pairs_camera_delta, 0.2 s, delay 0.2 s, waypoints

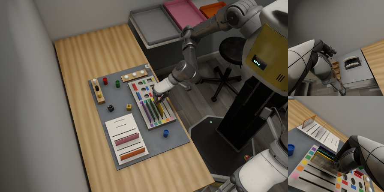R 81 28 1224, -9 59 80, -94 21 -26, 0, tips 17 44 134, 18 58 135, 7 49 68, -11 47 60. L 232 225 574, 0 57 82, 81 -48 34, 104, tips 9 10 133, 25 -112 135, 7 -113 135, -11 -113 131. Base. Camera 1156, 0 -57 -82

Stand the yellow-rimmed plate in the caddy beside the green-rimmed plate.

R: position x=+0 y=+8 z=+12 thumb thumb_x=+1 thumb_y=+10 thumb_z=-3 index index_x=+2 index_y=-9 index_z=-4 middle middle_x=+0 middle_y=+0 middle_z=+0 ring ring_x=+0 ring_y=+0 ring_z=+0 | L: position x=+0 y=+0 z=+0 | base forward=+0 left=+0 turn_left=+0.0
